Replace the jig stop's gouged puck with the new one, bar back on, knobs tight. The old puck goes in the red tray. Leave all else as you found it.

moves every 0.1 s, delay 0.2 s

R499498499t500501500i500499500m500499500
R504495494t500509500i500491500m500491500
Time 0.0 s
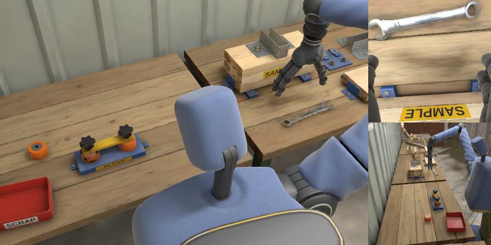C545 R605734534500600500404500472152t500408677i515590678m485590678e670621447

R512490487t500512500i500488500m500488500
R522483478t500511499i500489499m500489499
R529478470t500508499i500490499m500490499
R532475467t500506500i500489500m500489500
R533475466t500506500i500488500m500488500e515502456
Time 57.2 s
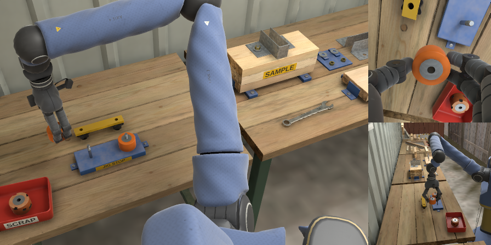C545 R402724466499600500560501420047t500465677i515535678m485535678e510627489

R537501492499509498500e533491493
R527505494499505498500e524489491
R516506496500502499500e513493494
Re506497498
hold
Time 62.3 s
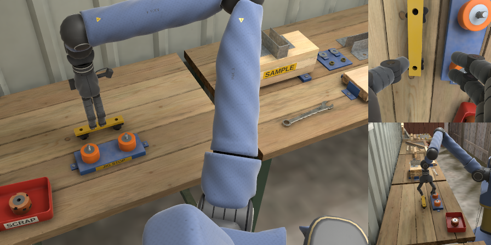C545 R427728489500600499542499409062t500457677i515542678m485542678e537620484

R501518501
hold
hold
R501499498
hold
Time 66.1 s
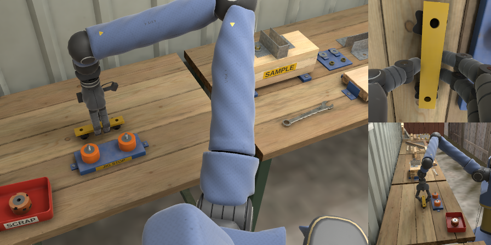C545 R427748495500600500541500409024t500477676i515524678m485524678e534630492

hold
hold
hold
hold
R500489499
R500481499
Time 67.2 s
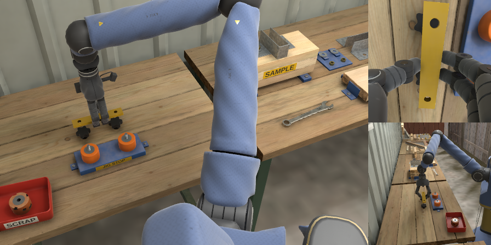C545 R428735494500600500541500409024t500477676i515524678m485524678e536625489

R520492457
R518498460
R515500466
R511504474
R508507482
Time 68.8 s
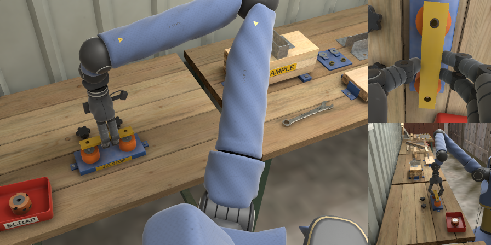C545 R439735469500600500543500410024t500477676i515524678m485524678e546625487

R501502498
hold
hold
hold
R500502499
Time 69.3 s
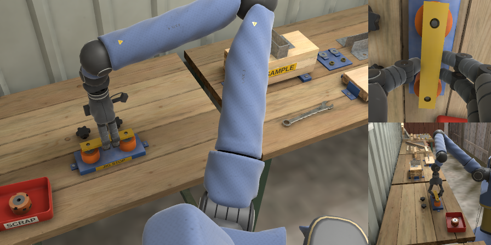C545 R439737469500600500543500410024t500477676i515524678m485524678e546626488

R500507499
R501508499
R501505499
R501501498
R501499498
hold
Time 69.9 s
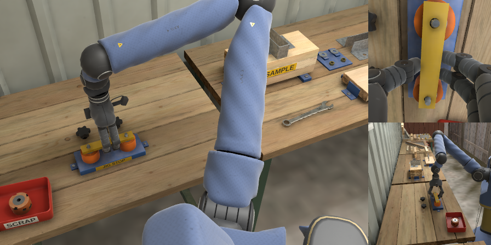C545 R439741469500600500543500410024t500477676i515524678m485524678e545628489

hold
R501498499
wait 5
Ri500484494
hold
Rt500513495i500488496m500488496
R501499499t500504499i500497499m500496499
R501500498t500499500i500501500m500501500
Rt500498500i500502500m500502500
R500497499t500497500i500503500m500504500
R500485499500499500500t500496500i500505500m500505500
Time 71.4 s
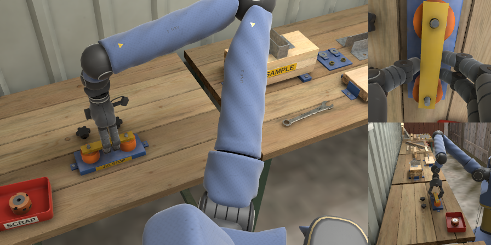C545 R439741469500600500543500410026t500476677i515525678m485524678e545628489

R499472500500498500500t500487500i500512500m500512500
R493463505500494500500t500483500i500516500m500516500
R484464513500489500500i500512500
R471477524500484500500
R461492533500481500500m500502500
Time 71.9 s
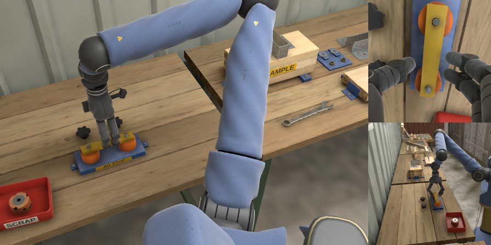C545 R438731470500600500547500412050t500463677i515537678m485536679e546623485

R457500537500481500500
R460503535501481501500t500499500
R470513526501483501500
R480524517501486501500
R491528508501491501500
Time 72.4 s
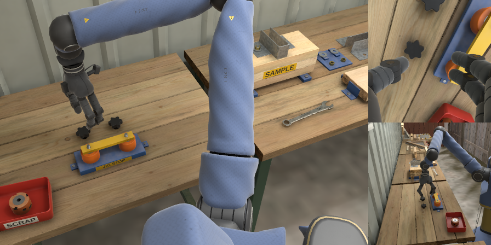C545 R421726484501600499570498428064t500456677i515543678m485543678e528616481

R497524502501494501500
R501514499
R501504498501499501500
hold
hold
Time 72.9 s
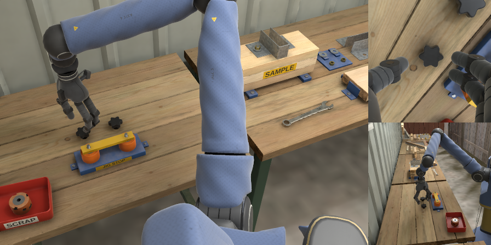C545 R413738491501600500582499443064t500456677i515543678m485543678e520619484

R501503499t500505500i500495500m500495500
R501509499
R500515499t500505500m500495500
R500517498t500505500i500495500m500494500
R501517498t500505500i500495500m500494500
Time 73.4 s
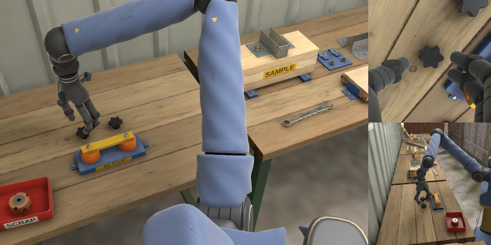C545 R413741490500600500582500443058t500459677i515540678m485540678e520621485

R501515498t500506500i500495500m500494500
R501510499t500506500i500495500m500494500
R501506499t500506500i500495500m500494500
Rt500506500i500495500m500494500
Rt500501500i500495501m500499500
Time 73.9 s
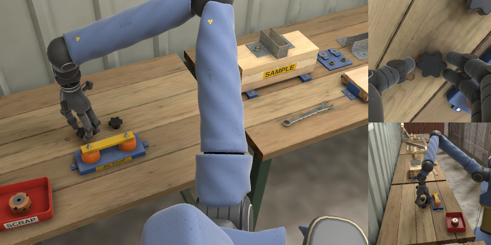C545 R413749490500600500582500443043t500467677i515533678m485532678e518624488

Ri500495500
Rt500505499i500498500m500496499
Rt500511497i500496498m500492498
Rt500516495i500492497m500488497
R501497499t500516495i500490497
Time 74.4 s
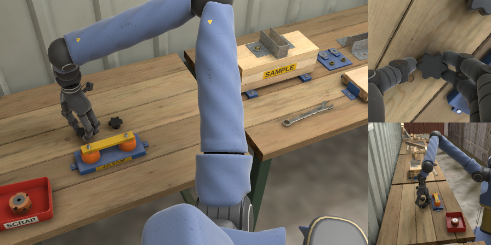C545 R413750490500600500582500443036t500469677i515528679m485529679e518625488

R501488499m500487496
R500477499i500490497
R500462498
R501451496
R505449487
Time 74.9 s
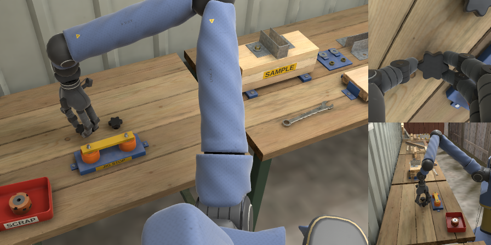C545 R413744490500600500582500443034t500471676i515528678m485529678e519623487

R510457475
R516474462500500500500
R519490454
R519499454
R516500459
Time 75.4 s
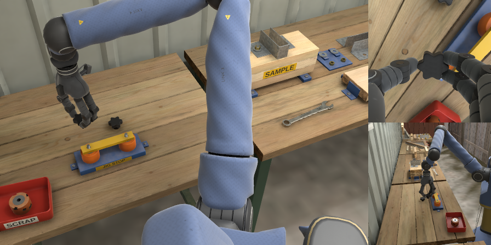C545 R418725479500600501582501443034t500471676i515528678m485529678e527614479

R512504470
R508507479
R504506489
hold
hold
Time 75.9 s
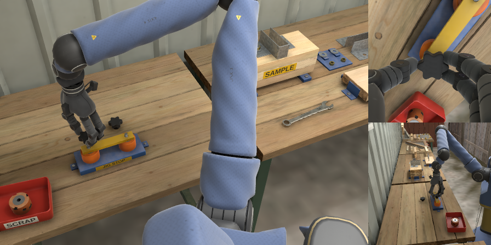C545 R425727463500600501582501443034t500471676i515528678m485529678e532614478

hold
R501500499
R500503499
R500505499
R500505499
R501504499
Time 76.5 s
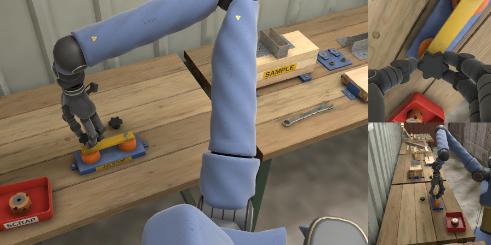C545 R425728463500600500582500443034t500471676i515528678m485529678e532614479

R501503498
R501502498
R501501499500503500500
R501500499500516500500
R502500500500532500500
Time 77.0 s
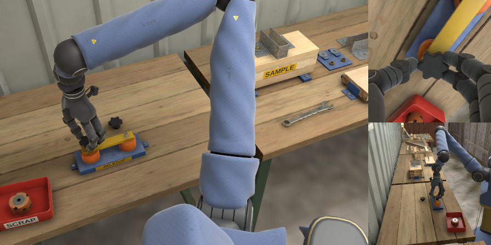C545 R424731463500600500582500443034t500471677i515528678m485528678e531616480

R502500500500544500500
R503500500500549500500
R503500500500550500500
R503499499500551500500
R502497499500539499500
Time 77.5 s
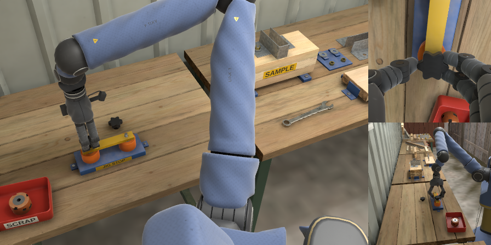C545 R425731463500600500539500408034t500471677i515528678m485528678e532619483

R502495499500519499500
R501495499
hold
hold
R501497499t500510497i500493498m500491498
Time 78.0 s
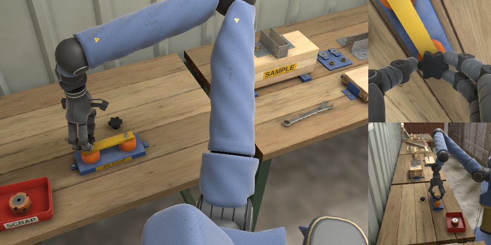C545 R426731463500600499487499401034t500471677i515528678m485529678e532621485

R501498499t500503499i500498499m500497499
R501499499t500499500i500501500m500501500
R502499498t500498500i500502500m500502500
R509498493t500497500i500503500m500503500
R515498487t500495500i500504500m500504500
R511498484t500488500i500510500m500511500
R503499483t500490500m500510499
R504499480500498500500m500506500
